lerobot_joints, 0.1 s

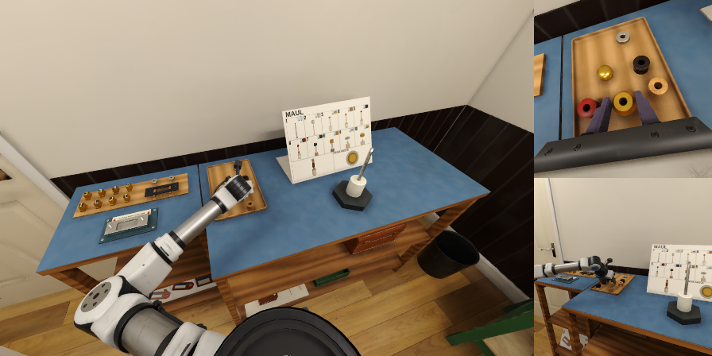R joints -87 68 95 115 148 71 -59, 758 264 34, 60 31 -74, 46 -89 0, 41. Torso joints 688. Base. Head 13 44. Camera 250 19 633, 70 16 -69, 23 -97 0
{"j1.pos": -87.4, "j2.pos": 67.9, "j3.pos": 94.7, "j4.pos": 114.8, "j5.pos": 147.6, "j6.pos": 71.4, "j7.pos": -59.5, "grip.pos": 38, "t1.pos": 687.5, "forward.pos": 0.0, "left.pos": 0.0, "turn_left.pos": 0.0, "pan.pos": 13.2, "tilt.pos": 44.0}

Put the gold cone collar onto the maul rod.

{"j1.pos": -87.3, "j2.pos": 68.4, "j3.pos": 94.0, "j4.pos": 115.2, "j5.pos": 146.9, "j6.pos": 71.9, "j7.pos": -59.4, "grip.pos": 31, "t1.pos": 687.7, "forward.pos": -0.2, "left.pos": 0.0, "turn_left.pos": 0.0, "pan.pos": 13.1, "tilt.pos": 44.0}
